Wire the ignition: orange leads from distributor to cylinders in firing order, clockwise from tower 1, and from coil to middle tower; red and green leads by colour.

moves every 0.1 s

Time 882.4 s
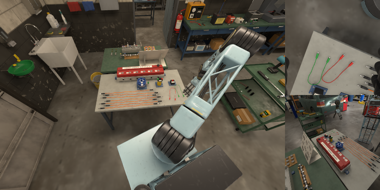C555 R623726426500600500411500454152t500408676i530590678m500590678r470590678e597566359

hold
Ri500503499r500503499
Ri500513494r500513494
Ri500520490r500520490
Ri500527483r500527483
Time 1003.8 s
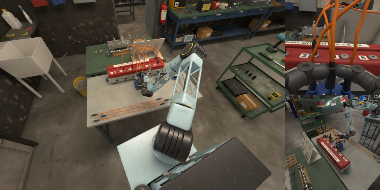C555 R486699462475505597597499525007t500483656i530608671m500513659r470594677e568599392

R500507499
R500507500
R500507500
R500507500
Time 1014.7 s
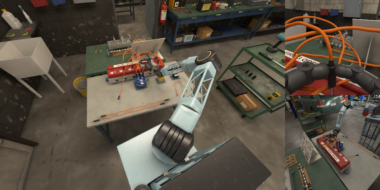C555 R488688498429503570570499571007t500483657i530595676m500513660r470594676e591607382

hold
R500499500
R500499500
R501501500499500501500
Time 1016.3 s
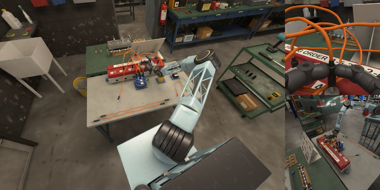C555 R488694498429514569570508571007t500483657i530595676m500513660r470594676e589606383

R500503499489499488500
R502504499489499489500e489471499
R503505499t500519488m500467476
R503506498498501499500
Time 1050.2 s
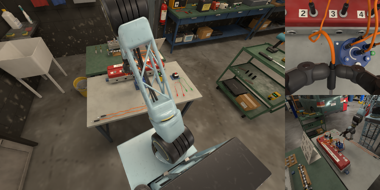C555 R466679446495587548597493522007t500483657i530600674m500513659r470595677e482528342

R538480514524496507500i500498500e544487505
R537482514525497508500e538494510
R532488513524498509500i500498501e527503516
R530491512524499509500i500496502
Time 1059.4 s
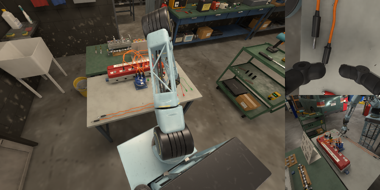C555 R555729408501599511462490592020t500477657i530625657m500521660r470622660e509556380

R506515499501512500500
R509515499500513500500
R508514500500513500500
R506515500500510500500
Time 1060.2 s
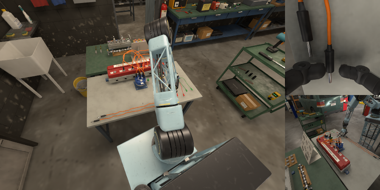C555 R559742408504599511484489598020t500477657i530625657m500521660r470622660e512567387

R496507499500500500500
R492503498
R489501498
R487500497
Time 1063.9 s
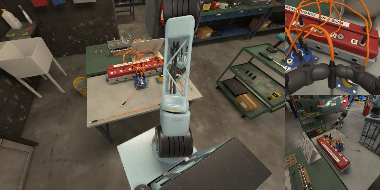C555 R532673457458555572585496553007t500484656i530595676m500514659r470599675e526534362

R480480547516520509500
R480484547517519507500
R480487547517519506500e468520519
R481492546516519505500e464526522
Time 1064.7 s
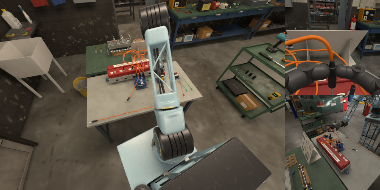C555 R517665494495513599600499506007t500484656i530595676m500514659r470599675e504552376

R486540537511513501500e513557540
R493546526506508501500e513553534
R496545512t500518490m500470480r500499500e504545524
R498538503
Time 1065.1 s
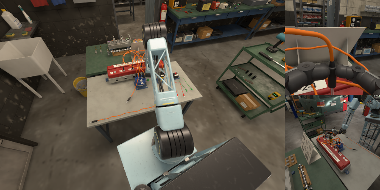C555 R513681505507503600600500493007t500484656i530595676m500514659r470599675e507572389

R500528500m500470479r500498500
R501515501r500497501
hold
hold
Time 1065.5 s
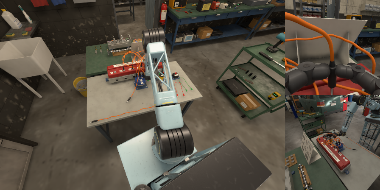C555 R513688505507503600600500493007t500484656i530595676m500514660r470596675e507579392

hold
hold
Rt500518489i500509496m500469479r500509496
Ri500519489r500518489
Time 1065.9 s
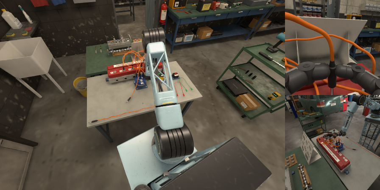C555 R513688505507503600600500493007t500484656i530600674m500514660r470601674e507579392

Ri500518489r500518489
Ri500518488r500518488
Ri500514490r500514490
Ri500511491r500511491
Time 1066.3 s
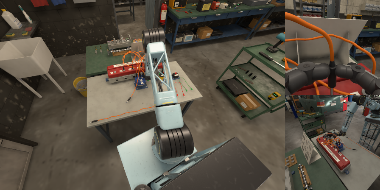C555 R513688505506503600600500494006t500484657i530622659m500514660r470622660e507579392

hold
Ri500503497
hold
hold
R500501499
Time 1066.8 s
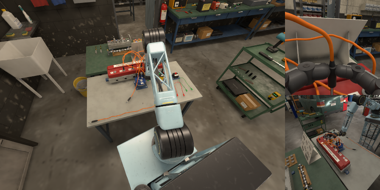C555 R513688505506503600600500494006t500484657i530626656m500514660r470625657e507579392

R500503498498499502500
R499505498497497503500
R500505498497497503500
R499506498497497503500
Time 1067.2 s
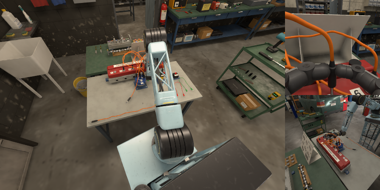C555 R513690505503507600600503497006t500484657i530626656m500514660r470625656e509578392

R499505499497498502500
R500505500
R501506501
R500507502
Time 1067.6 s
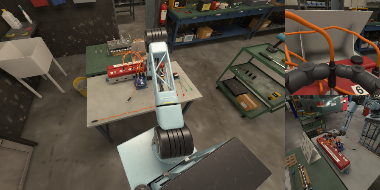C555 R513692505501509600600504498006t500484657i530626656m500514660r470626656e510578392

R500506502
R500505501499500501500
R500505501495499501500
R501504500490499501500
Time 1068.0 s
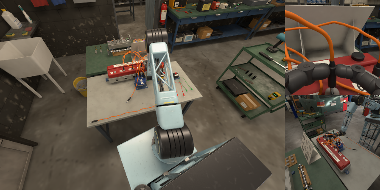C555 R513695505501513599600504499006t500484657i530626656m500514660r470627655e511579393

R501504500487499500500
R500504499484499500500
R500506499483500501500
R500507498488500501500
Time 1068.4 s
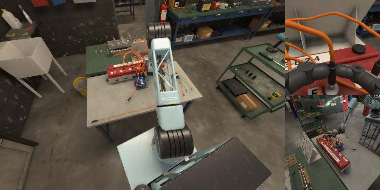C555 R513696506500532595600505498007t500483657i530626656m500514660r470626655e513571389

R500510497
R499512498
R500512499
R500510500500500500500
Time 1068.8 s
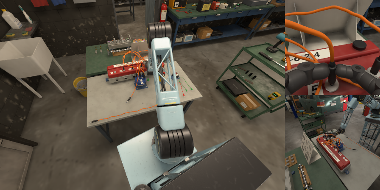C555 R513697505500534594600504499007t500483657i530626656m500514661r470626655e513570389

R500512500
R500515500500500500500
R500517500
R500519500
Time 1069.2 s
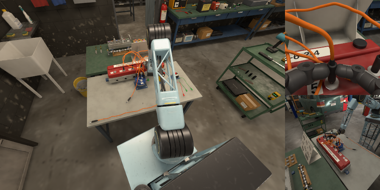C555 R513700505500533594600504499007t500483657i530626656m500514660r470627655e513572390

R500516501500500501500
R500513501
Re496509504
R500509501
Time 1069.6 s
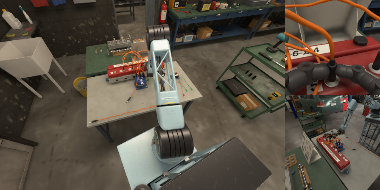C555 R513701505500533595600504499007t500483657i530626656m500514660r470627655e512574391

hold
hold
R500505502t500499501i500499501m500492496r500497502
R500501501t500495501m500506499r500497503
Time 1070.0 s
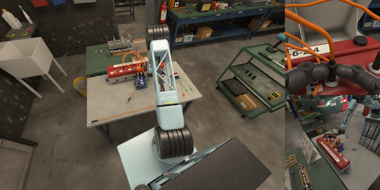C555 R513701505500533594600504499008t500482657i530625656m500514660r470625656e512574391

R500499498t500492501m500510499r500497502
R499497494t500493501m500511500
R500491486t500494500m500505500
R500484479t500496500m500500501
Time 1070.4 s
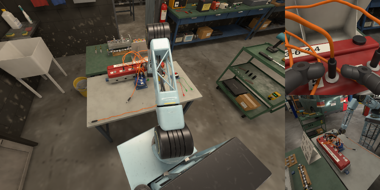C555 R513699501500533594600504499025t500475658i530625657m500523660r470623658e512571389

R500469476m500498500
R499456474t500501500m500498500
R496449469501501500500t500503500r500502499
R492454463500502499500
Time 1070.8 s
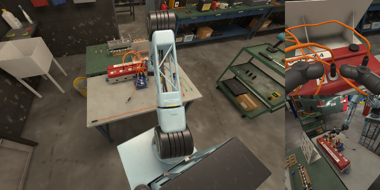C555 R512683489500532595600505498023t500475658i530625657m500522660r470621660e513556380

R480472454500507499500r500505496
R469490446500512500500e457479475
R460507441500515500500r500504497
R458515443499516500500r500501499
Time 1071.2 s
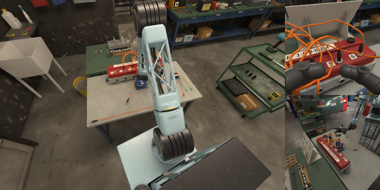C555 R501679468514532594598505484022t500476658i530625657m500521660r470626655e500546370

R460521445493515500500r500499501
R461523446487514501500
R461523448481513503500
R462525450478512505500
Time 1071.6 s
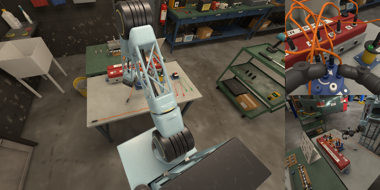C555 R486688447529549582594503465021t500477658i530625657m500521660r470625657e485544363

R464525455476511507500
R467525459475510508500e508491494
R470524463474509509500e518494503
R474524467474509510500e520498507
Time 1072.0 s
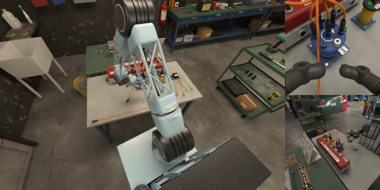C555 R474698430532575558588498453021t500477658i530625657m500521660r470625657e486540359

R474524469475508511500e519502511
R474526471474507512500
R477527473473506513500
R481528477473505514500
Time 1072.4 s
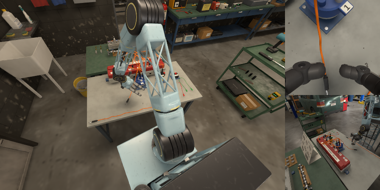C555 R464708417524594526584494446021t500477658i530625657m500521660r470625657e494542365

R483529480474504513500
R485529484476503513500
R488532489479502512500
R492533493483502510500
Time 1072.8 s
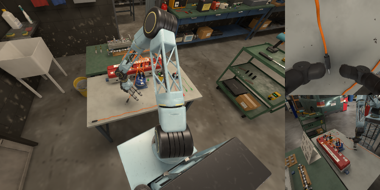C555 R459720410510599496583490445021t500477658i530625657m500521660r470625657e512556380

R496531496490501506500
R498526498
R499515499
R499506500500500501500
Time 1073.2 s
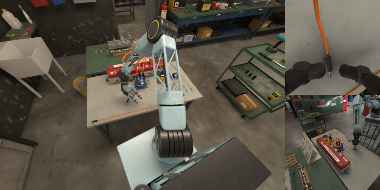C555 R458728409506599490583489445021t500477658i530625657m500521660r470625657e517567387

hold
R500500500
hold
R498505497500497500500
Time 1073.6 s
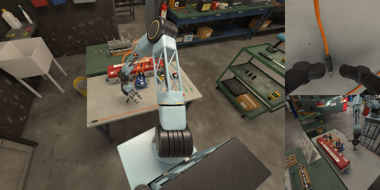C555 R458728409506599490583490445021t500477658i530625657m500521660r470625657e517567387

R495513494500493500500
R492520491500490500500
R491521490500489500500
R494521492500491500500
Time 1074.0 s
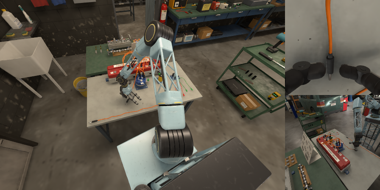C555 R455736406507599490590489457021t500477658i530625657m500521660r470625657e513572389

R498520497
R500518500
R501515500
R500511500
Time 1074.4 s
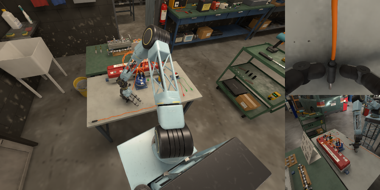C555 R455743405507599491591489459021t500477658i530625657m500521660r470625657e511577392

R500508499
R500504500
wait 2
Rt500501501m500498500
Rt500503501m500495500
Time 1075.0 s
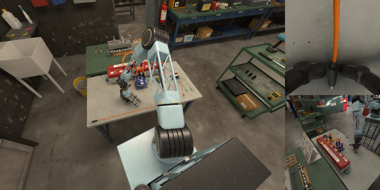C555 R455744406507599491591490459019t500478657i530625657m500520660r470625657e510578392

hold
Rt500503501m500495500
Rt500503501m500495500
Rt500502499i500499501m500494496r500499500
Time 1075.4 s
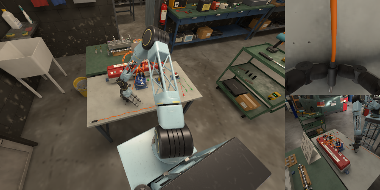C555 R455744406507599491591490459012t500481657i530625657m500516661r470625657e510578392

Rt500509495i500493506m500483489r500496503
Rt500515490m500473481r500493506
R501498499t500516490i500492506m500473481r500493505
R500488500t500517491i500492506m500472482r500494504
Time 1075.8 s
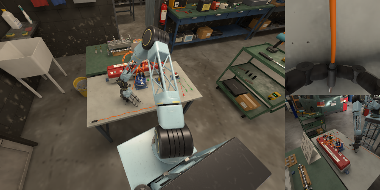C555 R455744405507599491591490459009t500482655i530617663m500514658r470612667e510578392

R500474501502500500500t500517491i500492506r500496503
R502458504507498498500i500492505r500499501e505465483
R504448508513496495500i500492505e498453474
R507444513518494493500i500492505e495450470
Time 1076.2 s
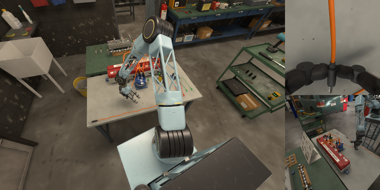C555 R456727408511599503592491461008t500482656i530607670m500514658r470609670e511565386

R509445517522493492500i500492505e487450465
R512446521526493491500i500492505r500499500e478450460
R513445525529493491500e471453456
R515444529530493491500e474459458
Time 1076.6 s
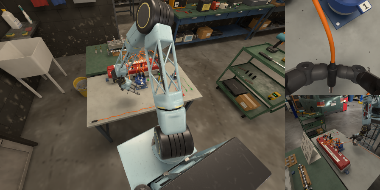C555 R461705418519590539594494468008t500482656i530598675m500514658r470607670e505545371

R518444533531492491500i500499500r500495503e481469465
R520446536532492491500i500501499r500493504
R520449537533493492500i500500499
R520454538534493493500t500517490i500498500
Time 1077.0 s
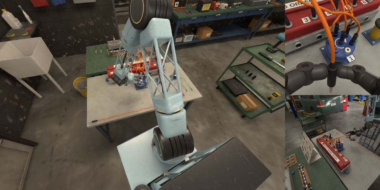C555 R469683432521563574597496476008t500482656i530598675m500514658r470601674e500535359

R521459538534493494500i500497501r500497501
R521469538534493495500
R519480537534494495500r500497501
R515501531530495496500r500496501e477552541
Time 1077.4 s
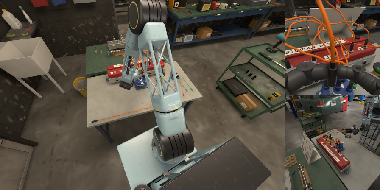C555 R476671448516524596599499483008t500482656i530595676m500514658r470597675e497541365

R511522523523496497500e463559537
R509536516517497498500e453562530
R506541510511498499500e460559525
R504543505
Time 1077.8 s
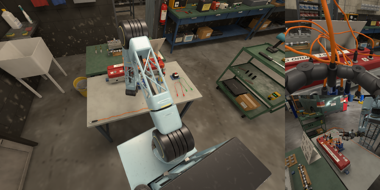C555 R479683454512504599599500488008t500482656i530595676m500514658r470594676e483563377

R503539502
R501531500
R500518500
hold
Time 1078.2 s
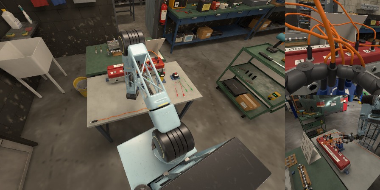C555 R479694454513504599599500487008t500482656i530595676m500514658r470594676e479576382

R501500500
hold
hold
hold
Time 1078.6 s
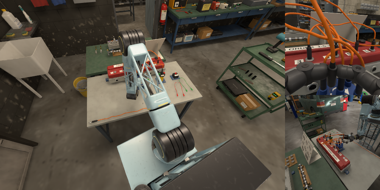C555 R479694454513504599599500487008t500482656i530595676m500514658r470594676e479576383

R500501500498500500500
R500502500496500500500
R500503501494500501500
R500504501493500501500
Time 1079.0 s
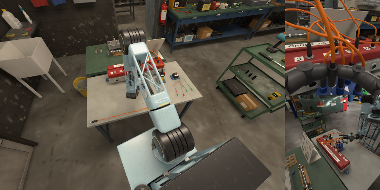C555 R479695454513510599599500487008t500482656i530595676m500514658r470594676e480574382

R500504501493500501500
R500504501493500501500
R500504501493500501500
R500504501493500501500
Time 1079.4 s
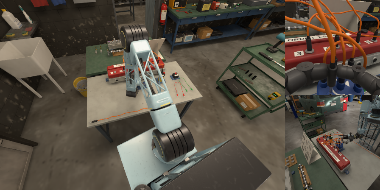C555 R479697454513519597599500487008t500482656i530595676m500514658r470594676e483570381

R500504501494500501500
R500505501
R500506502
R500507502
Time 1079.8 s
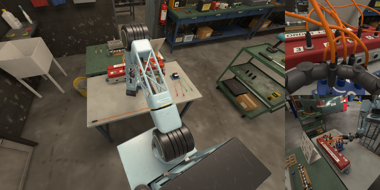C555 R479700455513523597599500487008t500482656i530595676m500514658r470594676e484569381

R501505502
R501505501
R500505500
R500507499
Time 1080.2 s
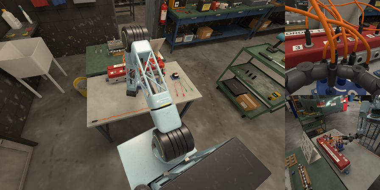C555 R479702455513523597599500487008t500482656i530595676m500514658r470594676e484571382

R500507499
R500507500
R500506500
R500507500m500472483
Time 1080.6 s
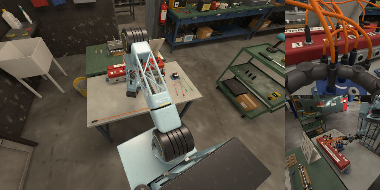C555 R479704455513523597599500487008t500482656i530595676m500514658r470594676e484573383

R500507500
R500507500
R500508499
R500509500
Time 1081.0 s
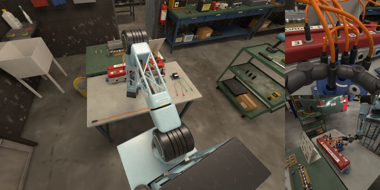C555 R479706456513523597599500487008t500482656i530595676m500514659r470594676e483575384

R500510500
R500509500
R500509499
R500509500
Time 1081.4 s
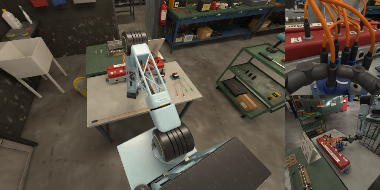C555 R479708456513523597599500487008t500482656i530595676m500514659r470594676e483577385

R500509500
Rm500471481
hold
hold
hold
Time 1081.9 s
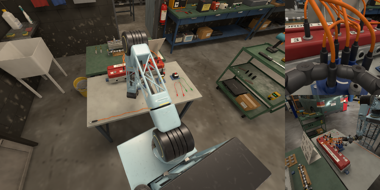C555 R479708456513523597599501487008t500483656i530595676m500514659r470594676e483578385

hold
hold
hold
R500504499t500509496m500484492
R500501499t500499500m500499500
